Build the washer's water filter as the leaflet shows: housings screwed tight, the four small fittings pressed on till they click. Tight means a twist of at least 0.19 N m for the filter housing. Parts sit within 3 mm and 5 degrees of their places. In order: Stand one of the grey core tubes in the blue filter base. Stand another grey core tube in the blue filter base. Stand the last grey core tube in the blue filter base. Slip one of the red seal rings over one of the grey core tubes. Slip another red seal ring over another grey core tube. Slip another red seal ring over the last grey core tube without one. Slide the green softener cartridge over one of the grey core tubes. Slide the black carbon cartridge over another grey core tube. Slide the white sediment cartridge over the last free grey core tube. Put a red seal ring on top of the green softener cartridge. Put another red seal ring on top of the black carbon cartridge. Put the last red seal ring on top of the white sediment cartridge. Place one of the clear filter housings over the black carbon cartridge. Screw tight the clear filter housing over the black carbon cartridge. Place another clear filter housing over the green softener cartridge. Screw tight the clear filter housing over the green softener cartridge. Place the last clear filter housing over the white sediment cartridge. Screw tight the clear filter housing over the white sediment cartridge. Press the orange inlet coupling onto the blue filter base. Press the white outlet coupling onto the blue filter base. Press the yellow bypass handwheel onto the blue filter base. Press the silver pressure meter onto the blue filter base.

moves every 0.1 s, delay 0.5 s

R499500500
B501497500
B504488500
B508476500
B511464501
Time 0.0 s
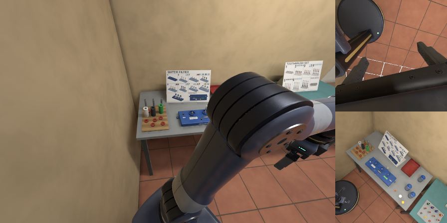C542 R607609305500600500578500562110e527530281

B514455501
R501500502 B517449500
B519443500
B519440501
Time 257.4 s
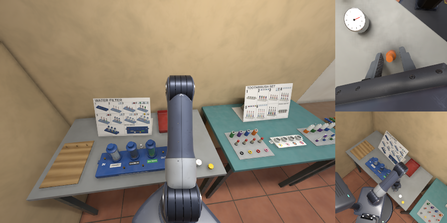C542 R526698341529594483450500413038e509558343

hold
hold
R500489498500499500500
R498477495500497500500
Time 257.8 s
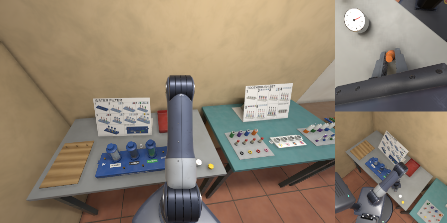C542 R526698341529594483450500413018e508558343

R490466491500494500500
R481459487500492500500
R472457487500491500500
R466461489499491500500
R461465492499490500500
R458468494500490500500
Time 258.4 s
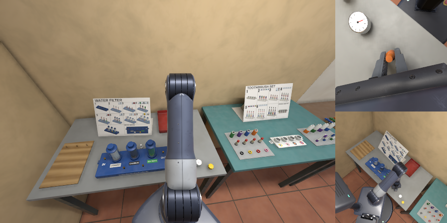C542 R526693340530594484452500412018e508554338

R455470495500490500500
R453472496499490501500
R452475498499491501500
R450477499499491500500
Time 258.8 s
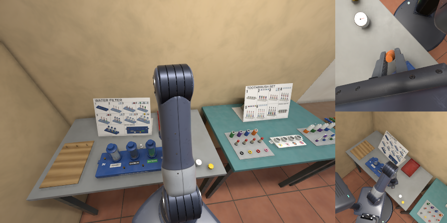C542 R514675335532594488464501407018e500539317

R448479500499490500500
R448481500500490500500
R448483501500490501500
R447485502500490501500
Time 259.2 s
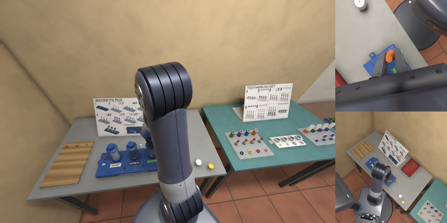C542 R495661333534594494480501402018e495533300

R446487503499490500500
R446489503499490500500
R446492504500491500500
R446495505500491501500
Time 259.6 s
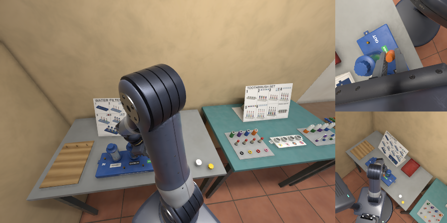C542 R472652332535594499494501400018e490532294

R446499506500490501500
R446502507500490500500
R448507508500490500500
R449513510500490501500
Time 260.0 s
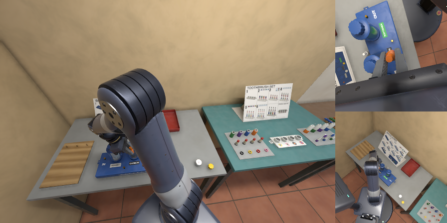C542 R448646333534594503510500401018e481535295

R453522513500490501500
R458530514500490501500
R468538516500490501500
R478545516501490501500
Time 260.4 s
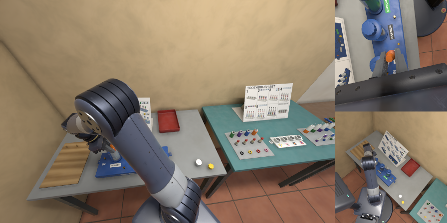C542 R424645336534594508524500403018e466542298

R489548514501492501500
R496546509500494501500
R500536505
R502525502
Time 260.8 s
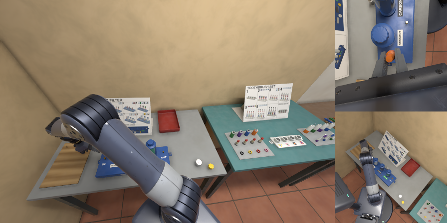C542 R403654341532594513539499408018e450555302

R502512500
R502503500
hold
hold
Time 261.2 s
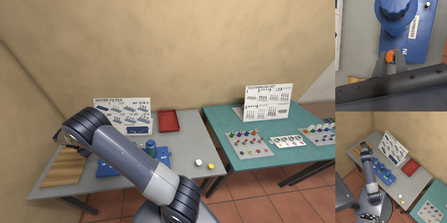C542 R396674346530594517550500413018e441569307

hold
hold
R502499500
hold
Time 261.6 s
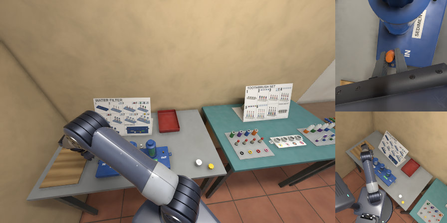C542 R396681347530594517550500414018e438573308

R502498500
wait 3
R501501500
R502503499
R502504498
R502504498500499500500
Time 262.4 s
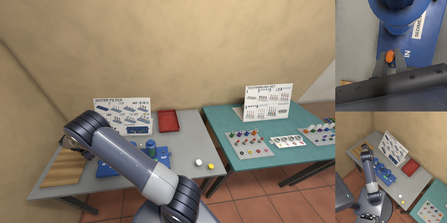C542 R397681347530594517550500413018e439572308

R502505499
R502505499
R501505499
R501504499500500501500
R501504499
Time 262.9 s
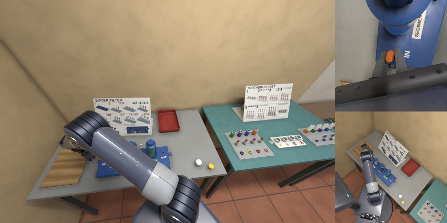C542 R397682347529594517550500413018e438573308

R502504500
R502505500
R501505500
R501507500
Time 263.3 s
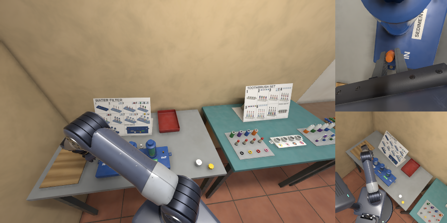C542 R397685346530594517551500414018e438574309

R501507500
R501507500
R501508500
hold
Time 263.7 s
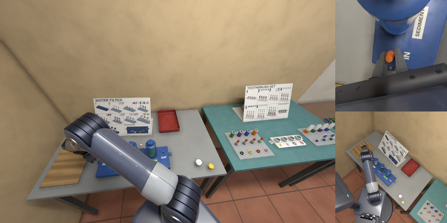C542 R397687346529594517551500414018e437575309

R501505500
hold
hold
R501501500
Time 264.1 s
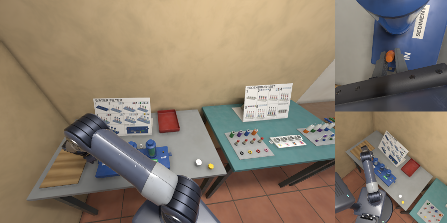C542 R397688346529594517551500414018e436576309

R501499500
R501498500
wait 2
R501498500500500500514
R501498500500500500512
hold
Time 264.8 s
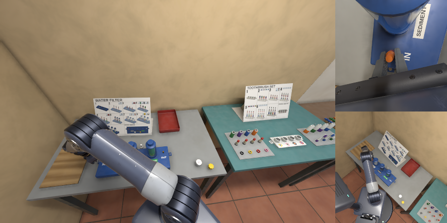C542 R397689346529594517551500414018e436576309

hold
R501493500
R501483500
R502470500
R502459499
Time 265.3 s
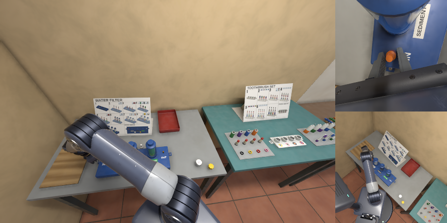C542 R397689346529594517551500414032e436576309

R501460500500498500506
R501469500500494500500
R502477501500490500500
R502481502500485500500
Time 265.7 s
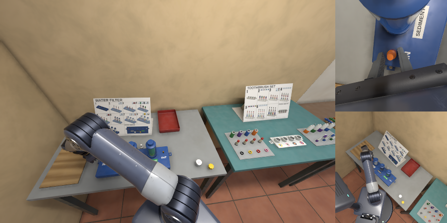C542 R397685346529594517551500414030e437574309

R502482502500482500500
R503482502501482499500
R505483503501482499500
R505483504500481500500
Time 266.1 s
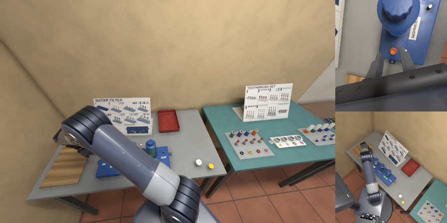C542 R397670346528594519554500416036e443565306

R506483504500481500500
R507483504500482500500
R507484504500482500500
R508484505500482500500
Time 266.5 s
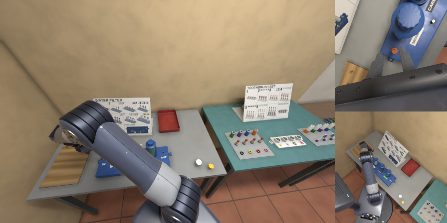C542 R397662347523594526574500432036e447559303

R509485505500482500500
R510486505500481500500
R510486506500481500500
R511487506501482500500
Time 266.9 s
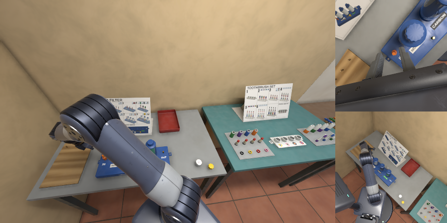C542 R399655349515594531590500456036e454552301

R512488506501482500500
R512488506500482500500
R512489506500482500500
R513490506500481500500
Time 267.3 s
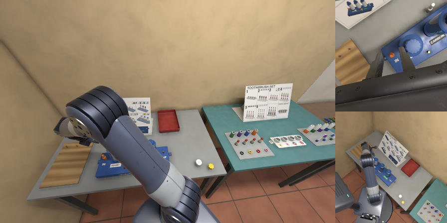C542 R402648351506594535599500484036e462545299

R513491506500481500500
R514492506500482500500
R515493506500482500500
R514494507500481500500
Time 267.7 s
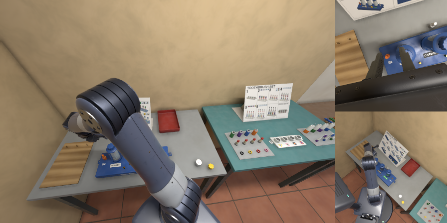C542 R407643354496593536599500512036e470540298

R514495507500481501500
R515497506500481501500
R515497506501481500500
R515499506501481500500
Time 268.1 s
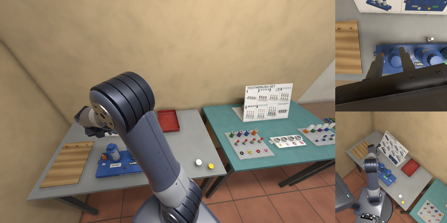C542 R412639356486593533592500539036e478537297

R515499507500481500500
R516501507500481500500
R516503506500481500500
R515504505500481500500
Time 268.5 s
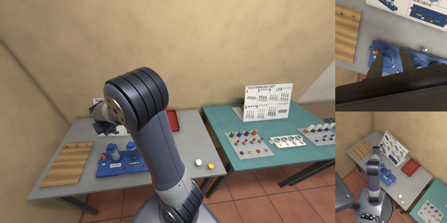C542 R418637359476593528577500564036e484534297

R514504505500481500500
R514505506500481501500
R514507506500481501500
R514509505500482500500
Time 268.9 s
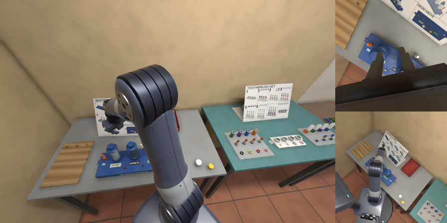C542 R425637362469593521556500583036e489534298

R514510504500481500500
R513510504500481500500
R512511503500482500500
R511512503501482501500
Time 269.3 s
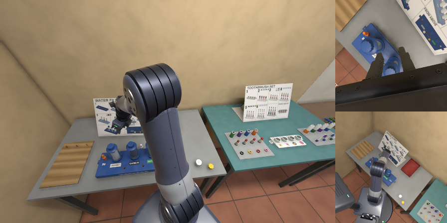C542 R431639365464593511530500595036e490534302

R511513503500481501500
R510514502500481500500
R509514502500481500500
R509515501500481500500
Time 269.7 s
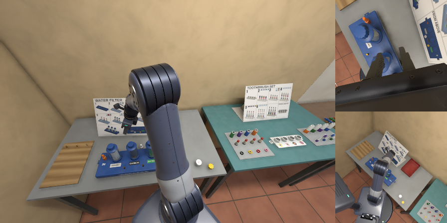C542 R437644367462593500502500600036e491536308

R509515502500482500500
R508515501500482501500
R507516501500481501500
R507516501500481500500
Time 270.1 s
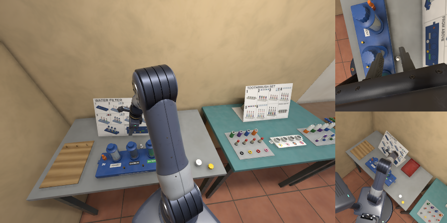C542 R441650368463592490474500596036e490540316

R507516501500482500500
R507516500500482500500
R506517500500482500500
R504517500500482500500
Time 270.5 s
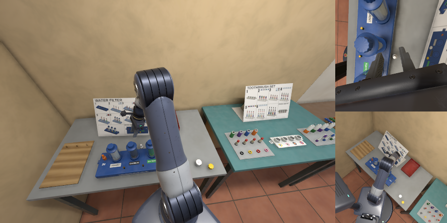C542 R445657369467592480447500585036e488545323

R505517499500481500500
R505516499499481500500
R504516500499482500500
R503517500500482500500
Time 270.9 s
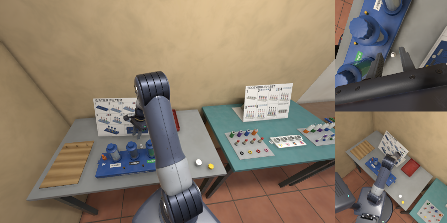C542 R448664369474592471425500567036e486551330

R503516499500482501500
R503515499500484501500
R503512499500487500500
R502510499500489500500
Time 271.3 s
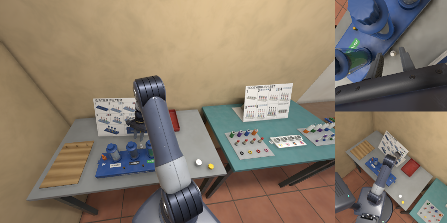C542 R449672369483592464409500542036e482557336

R501506500500493500500
R501502499500497500500
hold
hold
